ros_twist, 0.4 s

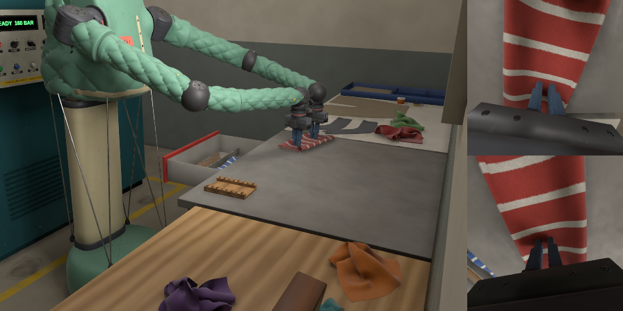R 795 335 815, 1 0 -100, 98 -17 1, 11. L 820 480 815, 0 0 -100, -98 18 0, 12. Base. Camera 1506 -1450 1393, -48 82 -32, 86 51 2

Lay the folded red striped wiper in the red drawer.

right_twist: {linear: {x: -0.021, y: -0.024, z: 0.002}, angular: {x: 0.00, y: 0.00, z: 0.02}}
right_gripper: {position: 0.011}
left_twist: {linear: {x: -0.026, y: -0.021, z: -0.001}, angular: {x: 0.00, y: 0.00, z: 0.06}}
left_gripper: {position: 0.012}
cmd_vel: {linear: {x: 0.000, y: 0.000}, angular: {z: 0.000}}
